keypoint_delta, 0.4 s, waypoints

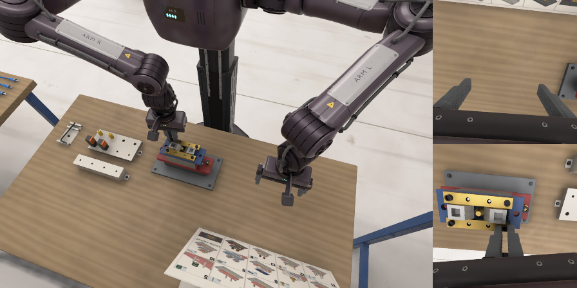R -165 707 430, -1 100 0, -99 -1 13, 8. L 159 685 248, 0 100 0, -95 0 31, 110. Base. Camera 857, -2 87 49, 100 3 0

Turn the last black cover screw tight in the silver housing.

R504500499506500479491499521 L500500500 B500500500
